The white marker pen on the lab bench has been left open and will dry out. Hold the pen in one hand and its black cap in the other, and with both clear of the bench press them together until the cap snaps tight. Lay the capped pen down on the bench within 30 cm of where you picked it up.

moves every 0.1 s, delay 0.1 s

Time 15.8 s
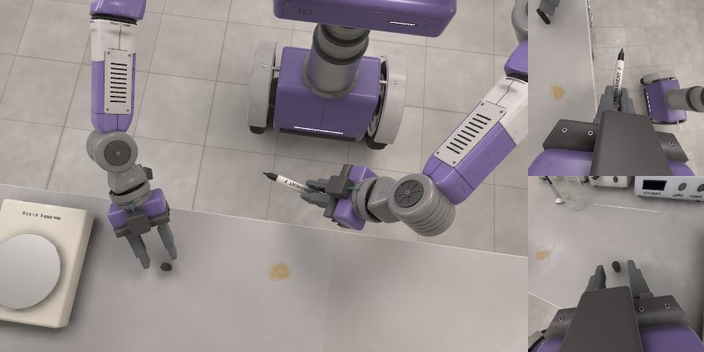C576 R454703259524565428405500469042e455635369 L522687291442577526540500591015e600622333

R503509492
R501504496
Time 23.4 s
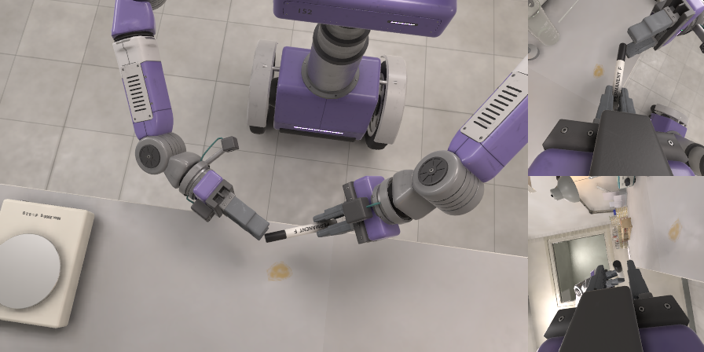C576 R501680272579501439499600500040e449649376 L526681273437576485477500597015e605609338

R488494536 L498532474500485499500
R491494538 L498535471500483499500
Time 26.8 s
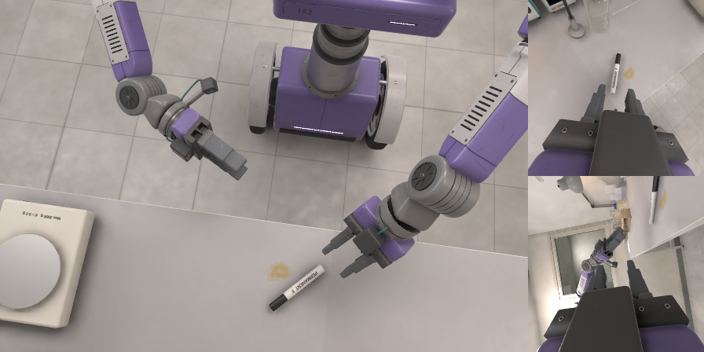C576 R493676297579501439499600500040e437642399 L533684259450578462440500580038e598606339

hold
hold
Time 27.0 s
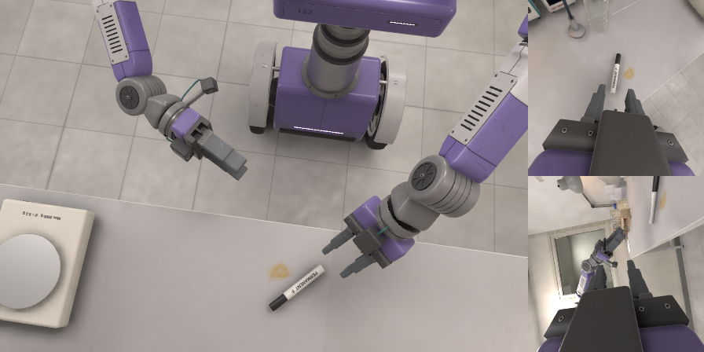C576 R493676297579501439499600500040e437642399 L533684259450578462440500580038e598606339

hold
hold
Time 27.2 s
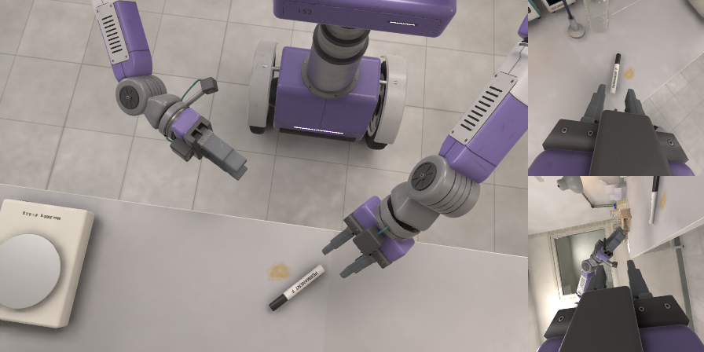C576 R493676297579501439499600500040e437642399 L533684259450578462440500580038e598606339

done
